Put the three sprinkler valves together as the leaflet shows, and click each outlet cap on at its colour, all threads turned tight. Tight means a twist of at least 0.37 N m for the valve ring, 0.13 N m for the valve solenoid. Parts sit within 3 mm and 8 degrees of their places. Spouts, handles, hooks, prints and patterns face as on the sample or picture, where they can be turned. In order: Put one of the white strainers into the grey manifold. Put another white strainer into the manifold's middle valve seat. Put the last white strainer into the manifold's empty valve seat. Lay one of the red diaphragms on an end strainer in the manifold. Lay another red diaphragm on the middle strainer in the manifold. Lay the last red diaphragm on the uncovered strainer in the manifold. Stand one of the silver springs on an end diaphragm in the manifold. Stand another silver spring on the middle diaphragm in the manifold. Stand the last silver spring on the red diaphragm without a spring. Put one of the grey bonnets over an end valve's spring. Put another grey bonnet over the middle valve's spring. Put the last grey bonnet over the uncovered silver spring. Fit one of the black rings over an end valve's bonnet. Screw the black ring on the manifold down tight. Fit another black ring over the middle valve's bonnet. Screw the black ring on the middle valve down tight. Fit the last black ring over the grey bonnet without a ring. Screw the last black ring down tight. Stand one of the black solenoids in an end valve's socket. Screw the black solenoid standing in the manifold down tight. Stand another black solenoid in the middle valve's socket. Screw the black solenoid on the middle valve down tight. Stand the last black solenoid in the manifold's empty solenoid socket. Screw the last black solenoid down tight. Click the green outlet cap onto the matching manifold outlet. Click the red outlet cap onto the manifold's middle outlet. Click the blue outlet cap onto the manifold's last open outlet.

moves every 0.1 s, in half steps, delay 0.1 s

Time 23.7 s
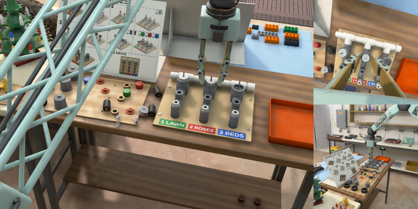C539 R556692519500600500599500485046e510536436

R497446498503508502500
R475442488503522507500
R439454476503540514500
R410480466501556520500
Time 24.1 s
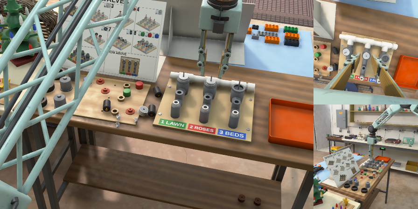C539 R554682518499600502598502478046e508529432

R399498461499566523500
R397512460495572528500
R396522457492576530500
R398528458489578531500
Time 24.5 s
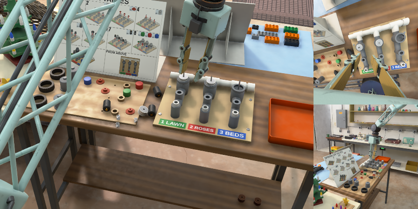C539 R535680511486599506577515437046e504519427

R397532460485576529500
R402534463484568528500
R409534467482560527500
R422536472484546520500
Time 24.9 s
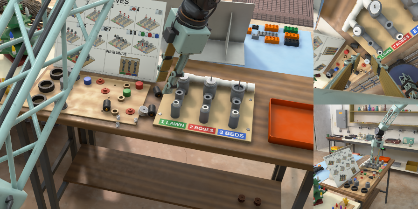C539 R514686502473596510530518406046e501516426

R441538477487530515500
R458534484491516510500
R480528491496508507500
R491518496
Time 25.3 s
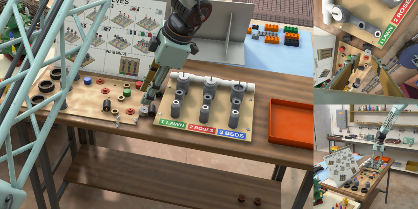C539 R501694497466593509504511401046e499518429

hold
hold
R500500500
hold
R499508502498500499500
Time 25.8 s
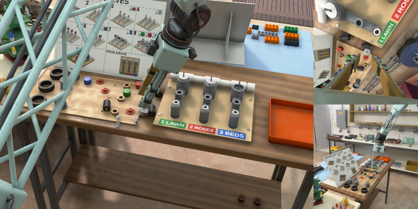C539 R500696497464593509502510401046e500520430

R497520501499500494500
R497532501499500494500
R498540499501500496500
R500540500
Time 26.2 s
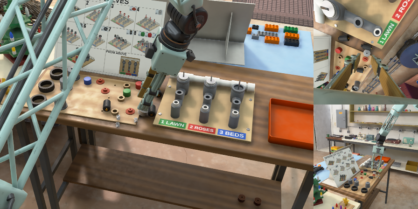C539 R499699497467594508503510400046e499522432

R500532500
R500516500
hold
hold
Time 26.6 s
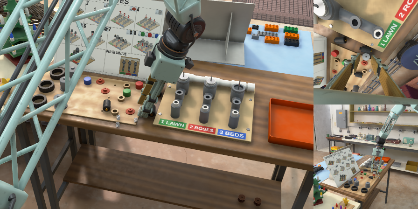C539 R499706497467594508503510401046e500526434

hold
R500500500498500499483
hold
hold
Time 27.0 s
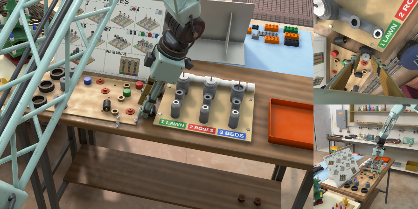C539 R499706497467594508503509400046e500526434

hold
hold
hold
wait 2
R500490500
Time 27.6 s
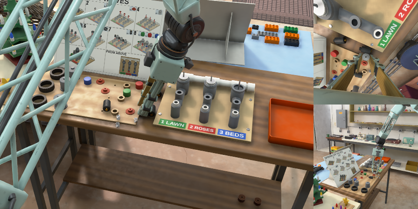C539 R499706497468594508503509400030e500526435

R500476500
R503454499501498498500
R506436502
R521420505502498497500
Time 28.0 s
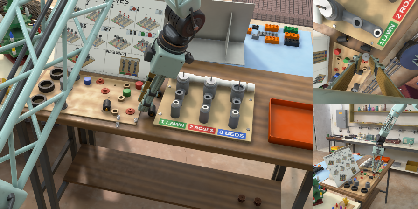C539 R500700497468594508503510401030e499522432

R542414509503498495500
R564424512503498492500
R581440516500500493500
R595458520498500492500
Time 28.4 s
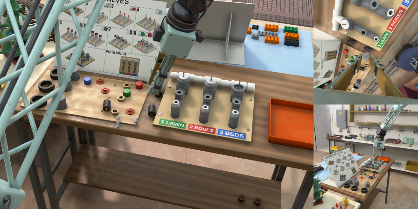C539 R509683499473596510505512401030e498512424

R600466519497500491500
R601474522498500489500
R603478523496500488500
R603480523496500485500
